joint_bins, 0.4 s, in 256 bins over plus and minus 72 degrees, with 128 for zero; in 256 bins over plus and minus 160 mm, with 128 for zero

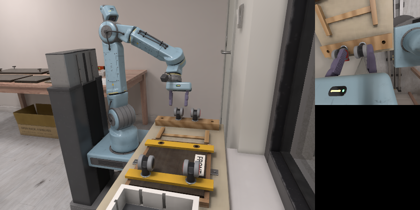R joints 35 -11 32 128 -44 73 -102, 338 -74 104, 1 -45 -89, -100 0 0, 53. Torso joints 239. Camera 503 -885 388, -26 91 -33, 96 26 -4

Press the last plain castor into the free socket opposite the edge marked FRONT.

127 129 129 130 128 126 132 187 128
